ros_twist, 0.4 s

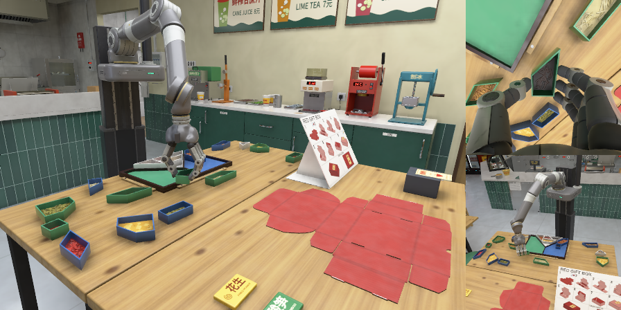R 712 6 89, 3 2 -100, 64 77 3, 44, tips 0 -34 176, 30 33 178, 0 33 178, -30 33 178. Base. Camera 1636 -419 448, -79 54 -28, 56 83 2

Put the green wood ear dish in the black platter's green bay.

twist: {linear: {x: -0.207, y: -0.076, z: 0.012}, angular: {x: 0.01, y: 0.02, z: -0.40}}
gripper: {position: 0.029}
thumb: {thumb_x: 0.000, thumb_y: 0.000, thumb_z: 0.000}
index: {index_x: 0.000, index_y: 0.000, index_z: 0.000}
middle: {middle_x: 0.000, middle_y: 0.000, middle_z: 0.000}
ring: {ring_x: 0.000, ring_y: 0.000, ring_z: 0.000}
cmd_vel: {linear: {x: 0.000, y: 0.000}, angular: {z: 0.000}}
